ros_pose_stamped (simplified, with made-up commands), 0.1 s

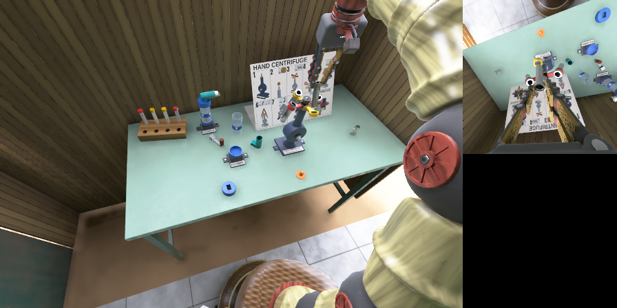R 639 61 362, 20 -3 -98, -25 97 -8, 26. Base. Camera 47 207 714, 57 13 -81, 22 -98 0
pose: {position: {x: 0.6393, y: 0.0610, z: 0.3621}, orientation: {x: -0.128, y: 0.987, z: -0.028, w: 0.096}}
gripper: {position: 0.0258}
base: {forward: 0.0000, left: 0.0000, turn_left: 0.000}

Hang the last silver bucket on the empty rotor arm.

pose: {position: {x: 0.6381, y: 0.0599, z: 0.3554}, orientation: {x: -0.129, y: 0.987, z: -0.030, w: 0.095}}
gripper: {position: 0.0195}
